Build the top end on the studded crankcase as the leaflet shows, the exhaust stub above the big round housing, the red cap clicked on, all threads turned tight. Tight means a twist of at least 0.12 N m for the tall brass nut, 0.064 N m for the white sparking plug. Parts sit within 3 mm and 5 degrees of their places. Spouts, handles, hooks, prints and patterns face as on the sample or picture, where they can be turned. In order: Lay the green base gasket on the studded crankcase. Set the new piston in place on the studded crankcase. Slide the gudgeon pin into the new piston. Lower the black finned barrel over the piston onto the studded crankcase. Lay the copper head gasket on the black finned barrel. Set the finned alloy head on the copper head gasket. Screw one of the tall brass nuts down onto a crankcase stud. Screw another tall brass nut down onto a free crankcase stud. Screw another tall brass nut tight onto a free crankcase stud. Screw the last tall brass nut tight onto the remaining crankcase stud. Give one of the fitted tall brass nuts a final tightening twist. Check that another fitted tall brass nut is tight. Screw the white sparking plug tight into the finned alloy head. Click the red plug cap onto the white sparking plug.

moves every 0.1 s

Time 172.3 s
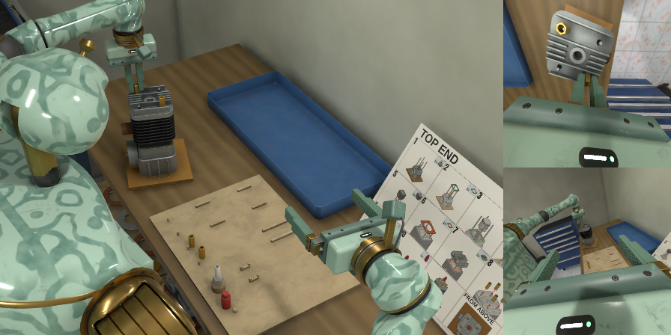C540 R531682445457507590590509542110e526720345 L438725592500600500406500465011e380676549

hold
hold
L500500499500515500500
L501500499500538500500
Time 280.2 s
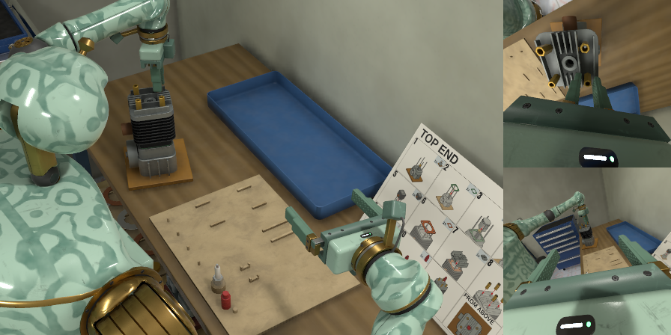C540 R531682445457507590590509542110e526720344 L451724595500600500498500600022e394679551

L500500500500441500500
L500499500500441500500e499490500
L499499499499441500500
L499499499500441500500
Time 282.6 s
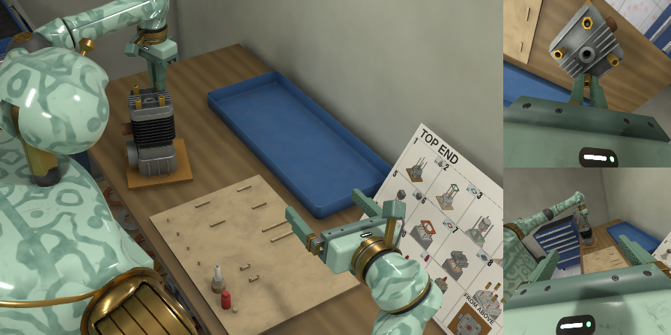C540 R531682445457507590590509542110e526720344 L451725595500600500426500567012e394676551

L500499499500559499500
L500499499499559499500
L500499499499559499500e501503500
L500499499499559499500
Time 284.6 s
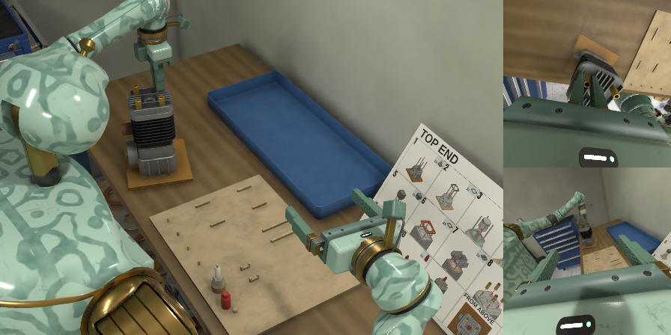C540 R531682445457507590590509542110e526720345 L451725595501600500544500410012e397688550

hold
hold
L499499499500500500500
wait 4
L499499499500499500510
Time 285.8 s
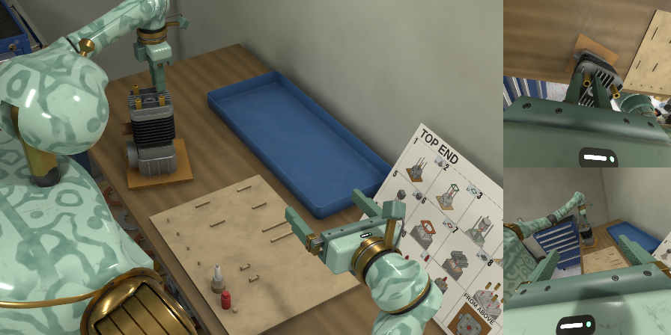C540 R531682445457507590590509542110e526720345 L451724595501600500544500410022e397688550

L500500500499466500500
L499500499500448501500
L499499499500442501500
L500499499500443500500
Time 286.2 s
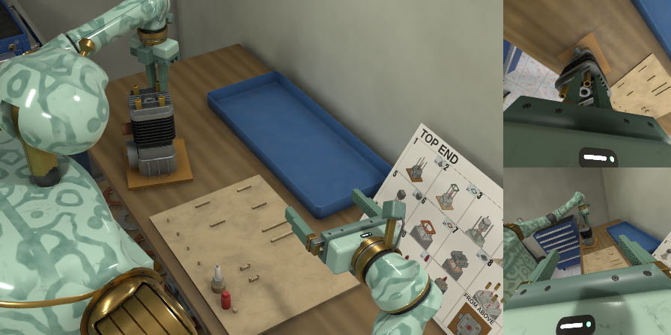C540 R531682445457507590590509542110e526720345 L451725595500600500589499455022e396685550

L500499500500443500500
L499500500500442500500
L500499500500442500500
L500499500500441500500
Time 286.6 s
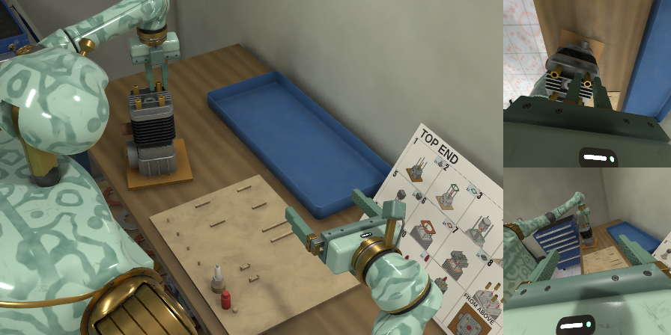C540 R531682445457507590590509542110e526720345 L451725595501600500593499537022e395683551

L500499500499442500500
L500500499499442500500
L499500500500442501500
L499499500500442501500
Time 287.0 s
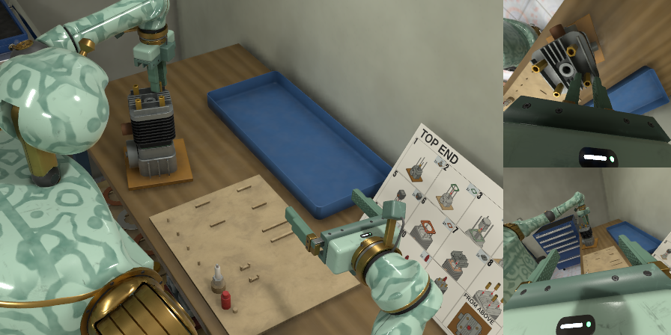C540 R531682445457507590590509542110e526720345 L451725595501600499533500594022e395680551

L500499500500441500500
L500499500500442500500
L499500500500442500500
L500499500500442500500
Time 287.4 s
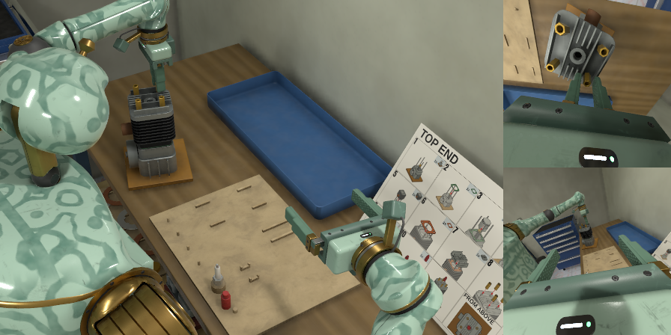C540 R531682445457507590590509542110e526720345 L451725595501600500459501591022e394678551

L500499499499442500500
L500499499499443500500
L499500500500443501500e500491500
L499499500500442501500
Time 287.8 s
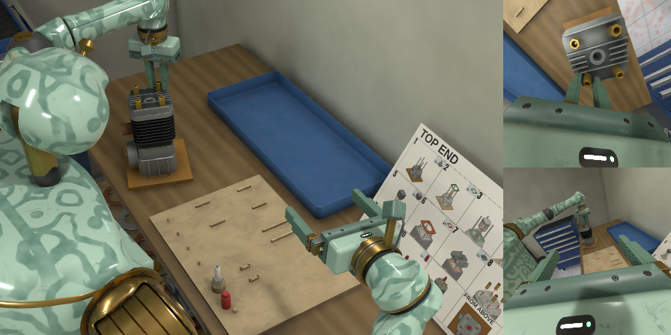C540 R531682445457507590590509542110e526720345 L451725595500600499402501519022e394675551

L500499500500442500500
L500499499500453500478
L499500500500475500500
L500499500
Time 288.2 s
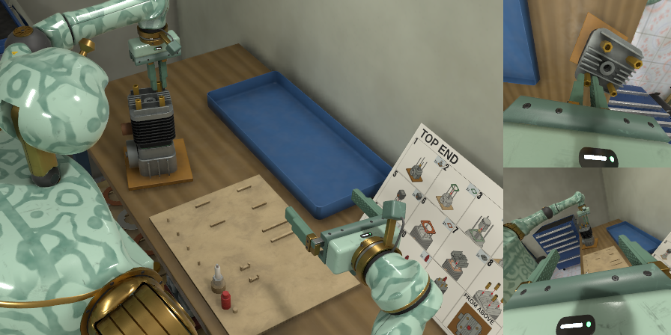C540 R531682445457507590590509542110e526720345 L451725595500600499410500456012e394673551

hold
L500500500500511500500
L500500500500533499500
L500500500500551499500
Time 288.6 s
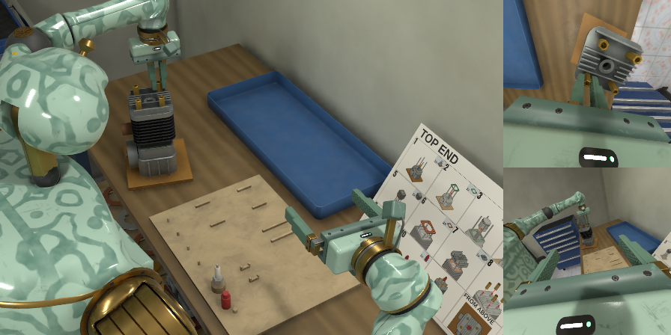C540 R531682445457507590590509542110e526720345 L451725595500600499403500475012e394673551

L500500500500558499500
L500500500500558499500
L500500500500558499500
L500500499500558499500
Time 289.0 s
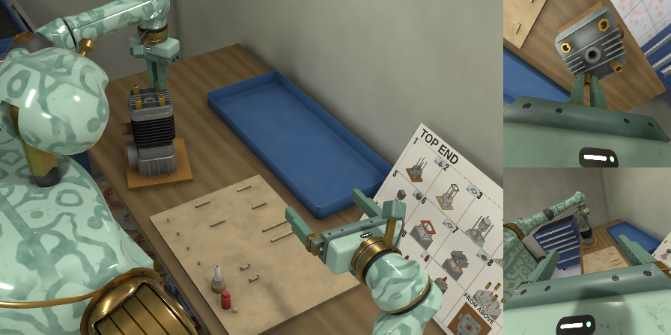C540 R531682445457507590590509542110e526720345 L451725595500600500418500557012e394676551

L500500499499558499500
L500500499499558499500e500503500
L500500499499558499500
L500500499499558499500
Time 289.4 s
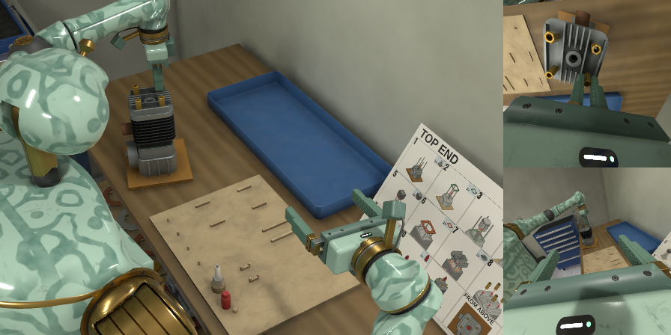C540 R531682445457507590590509542110e526721345 L451725595500600500479500598012e394678551

L500500499499558499500
L500500499499557499500
L500500499499558499500
L500500499499558499500
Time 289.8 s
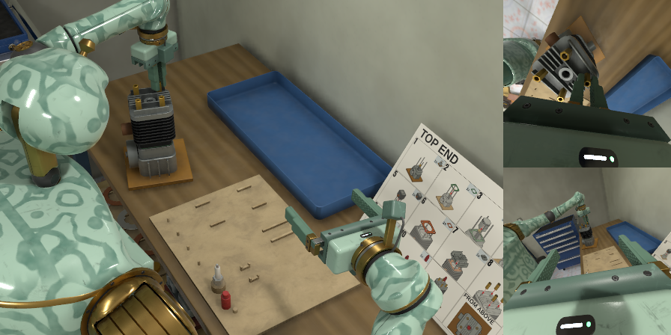C540 R531682445457507590590509542110e526721345 L451725595500600501568499573012e394681551

L500500499498558500500
L500500499498558500500
L499500499499558500500
L499500499499558500500
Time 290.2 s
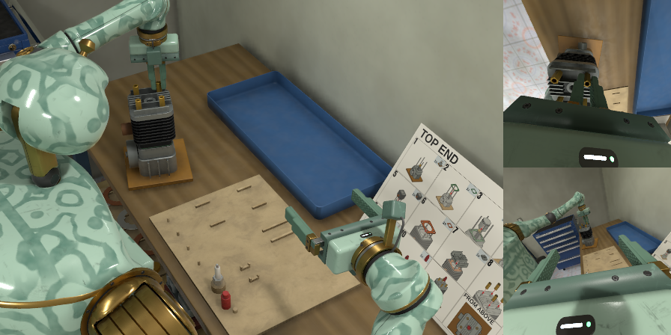C540 R531682445457507590590509542110e526721345 L451725595501600501600499497012e395685551

L499500499499558500500
L499500499499558500500
L500500499499559500500
L500500499499548500500
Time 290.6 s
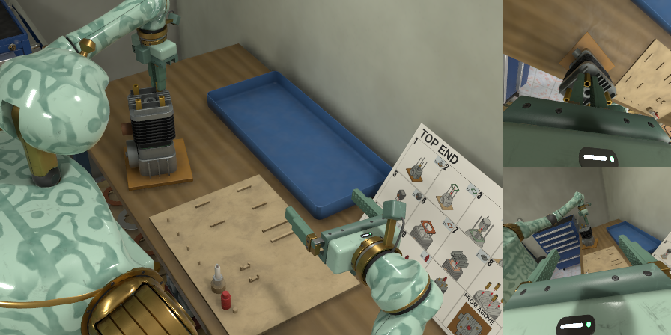C540 R531682445457507590590509542110e526721345 L451725595501600500563499422012e397688550

L499500499499525501500
hold
hold
L499500499499500501510
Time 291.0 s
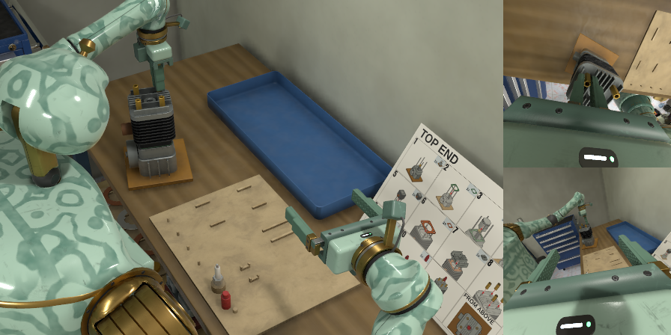C540 R531682445457507590590509542110e526721345 L451725595501600500544500410012e397689550

hold
hold
hold
L500500500500497500500
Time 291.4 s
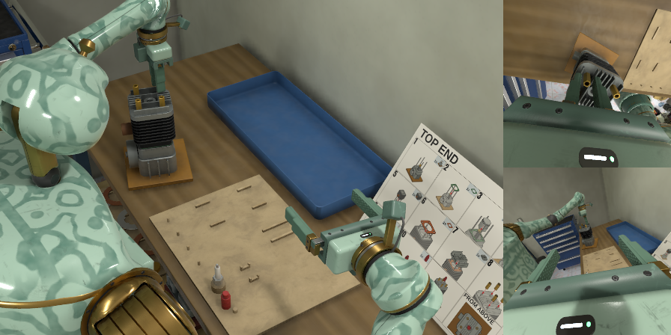C540 R531682445457507590590509542110e526721345 L451725595501600499544499410022e397689550

L500500500500478500500
L499499500500456501500
L499499500500445501500
L500499499501443500500
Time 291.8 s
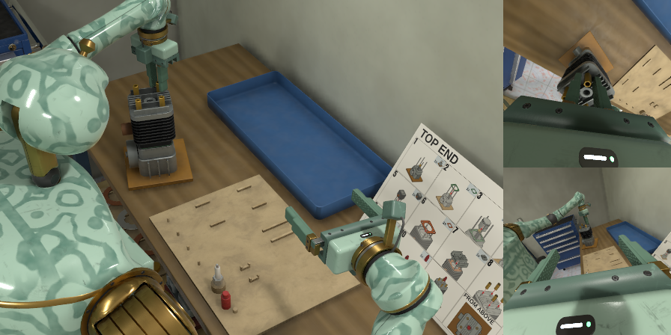C540 R531682445457507590590509542110e526721345 L451725595500600499584500445022e397686550

L500499499501442500500
L500499499500442500500
L500500500500442500500
L500499500500441501500
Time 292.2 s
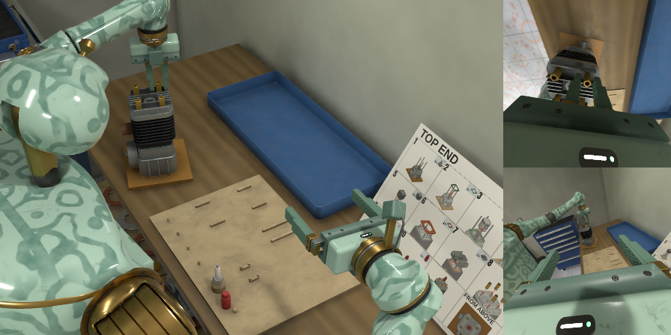C540 R531682445457507590590509542110e526721345 L451725595500600500596500527022e395684551

L499499500500442501500
L500499499500442500500
L500500499500442500500
L500500500500442500500e499489501
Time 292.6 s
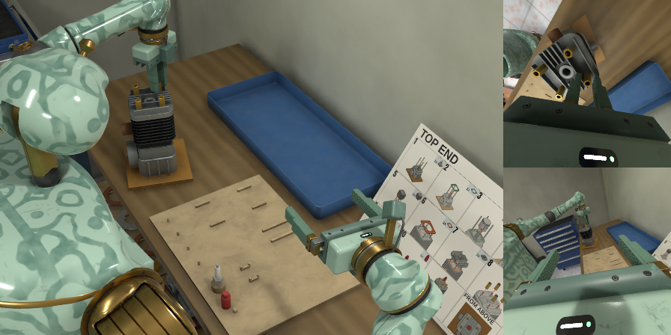C540 R531682445457507590590509542110e526721345 L451725595500600499542501591022e395681551

L499499500500442501500
L499499500500442501500
L500499500501442500500
L500499500501442500500
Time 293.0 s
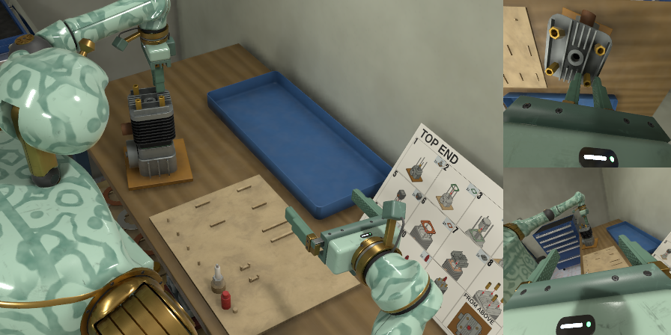C540 R531682445457507590590509542110e526720345 L451725595500600499459500591022e394677551

L499499500500443500500
L500500500500442500500
L500499500500442500500
L500499499500442500500
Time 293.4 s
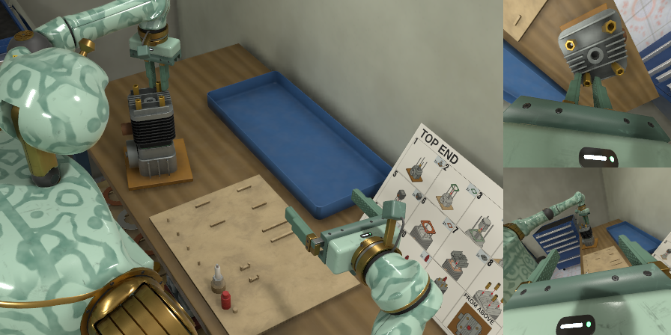C540 R531682445457507590590509542110e526720345 L451725595500600499404500529022e394675551

L499499499500442501500
L500500499500445501478
L500499500500464500500
L500499500500485500500
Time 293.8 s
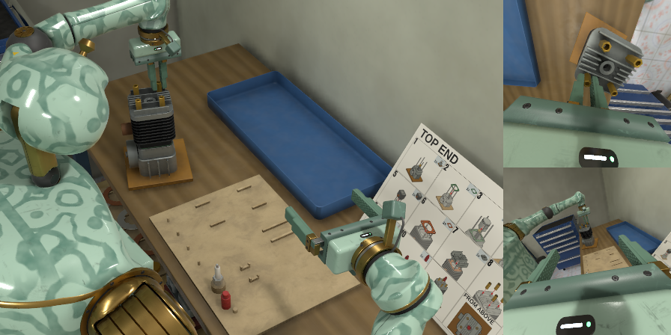C540 R531682445457507590590509542110e526720345 L451725595500600499408499461013e394673551

hold
L500499500500503500500
L500500500500522500500
L500500500500544499500
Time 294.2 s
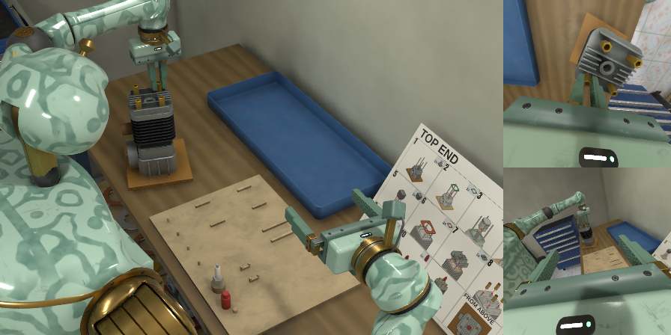C540 R531682445457507590590509542110e526720345 L451725595500600499406499466012e394673551

L500500500500556499500
L500500500500558499500
L500500500499558499500e500503500
L500500500499558499500
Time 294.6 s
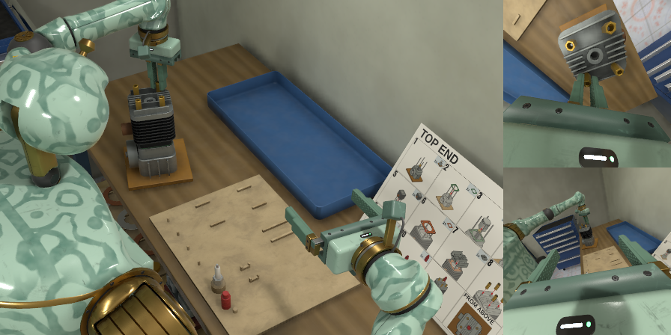C540 R531682445457507590590509542110e526721345 L451725595499600500412499548012e394676551

L500500499499558499500
L500500499499558499500
L500500499498558499500
L500500499498558499500
